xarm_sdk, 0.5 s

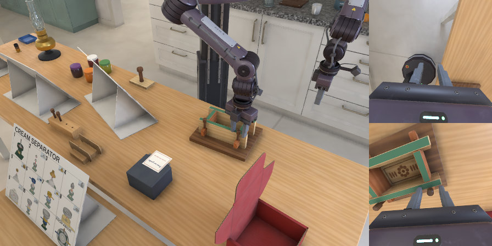R 488 13 906, 0 -1 -100, 75 66 -1, 40. L 408 342 971, -1 -1 -100, 81 -58 0, 34. Base. Camera 1306 -225 1666, -76 3 -65, 7 100 -4
right.set_servo_cartesian([487.9, 12.7, 905.6, -179.7, 0.5, 131.2])
right.set_gripper_position(313)
left.set_servo_cartesian([407.8, 341.6, 970.8, -179.9, 0.7, 54.4])
left.set_gripper_position(259)
base.move(0.0, 0.0, 0.0)

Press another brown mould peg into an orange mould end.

right.set_servo_cartesian([490.9, -0.3, 935.8, -179.6, 0.5, 129.8])
left.set_servo_cartesian([407.6, 341.5, 970.8, -179.9, 0.7, 54.4])
